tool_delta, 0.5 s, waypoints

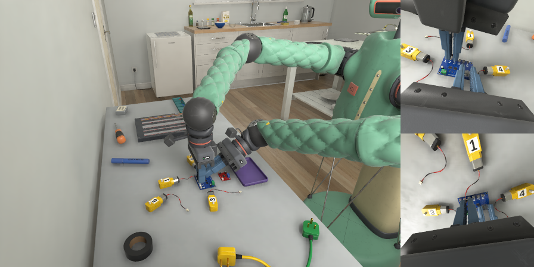R -8 477 605, 0 100 0, -28 0 96, 5. L 10 489 651, -82 51 -24, -29 0 96, 13. Camera 507, -1 48 88, 100 2 0

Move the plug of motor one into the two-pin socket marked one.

R500484501500500500499 L499500501500500500487
